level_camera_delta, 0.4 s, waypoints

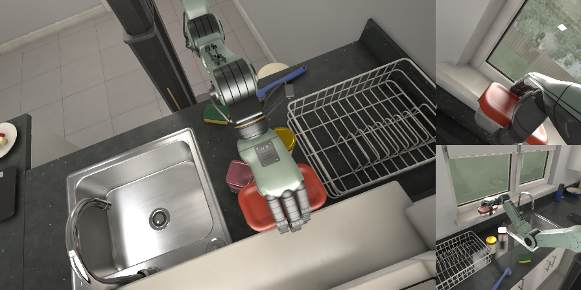R 56 531 110, 12 94 -31, 33 -33 -88, 88, tips 20 3 149, 27 110 150, 5 109 150, -16 111 145. Camera 813, -15 90 41, 99 17 0

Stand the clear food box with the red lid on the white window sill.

R513501432498502500485t500522500i500489501m500495500r500496500
